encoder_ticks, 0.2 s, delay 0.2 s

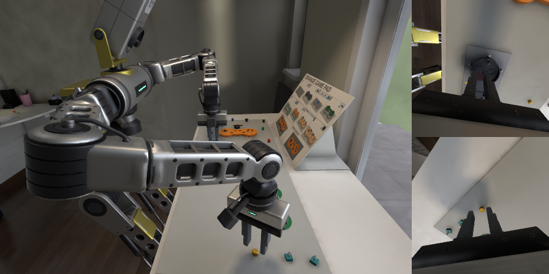R joints 104 68 -118 95 -86 75 -32, 436 -394 53, 0 0 -100, -84 54 0, 28. L joints 100 29 -107 119 -88 75 -5, 341 71 74, 0 1 -100, 100 -7 0, 16. Torso joints 382. Base. Camera 370 -725 470, -7 90 -43, 100 4 -7
3227,2825,709,3128,1067,2897,1680,28,3185,2373,828,3407,1041,2905,1992,16,382,0,0,2048

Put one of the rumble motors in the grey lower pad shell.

3227,2826,709,3128,1068,2896,1679,28,3164,2362,820,3393,1022,2890,2009,0,382,0,0,2048
